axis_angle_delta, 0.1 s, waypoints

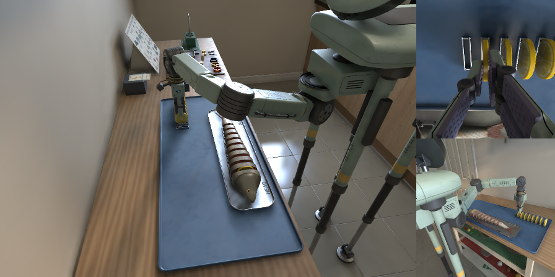R 712 -212 80, 0 0 -100, 0 -100 0, 7. Base. Camera 708 758 700, -9 -77 -63, -99 14 -2

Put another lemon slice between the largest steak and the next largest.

position: 0.0 0.1 1.8; rotation: -0.66 -0.75 0.09 0.2; gripper: 0.8
base: 0.0 0.0 0.0
